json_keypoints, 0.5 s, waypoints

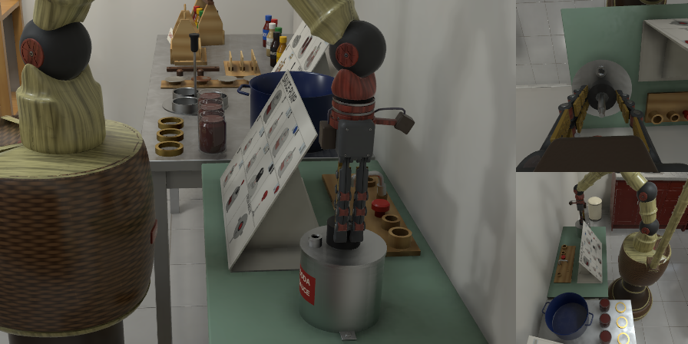R 560 -269 969, -1 1 -100, -13 99 1, 54. Camera 462 -1364 1510, -4 92 -39, 100 4 1
{"arm": {"points": [560.8, -269.5, 1088.7, 564.5, -305.7, 968.4, 554.7, -231.9, 969.0]}}

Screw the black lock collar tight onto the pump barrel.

{"arm": {"points": [560.7, -271.0, 1088.6, 549.2, -313.5, 968.3, 570.2, -226.2, 968.9]}}
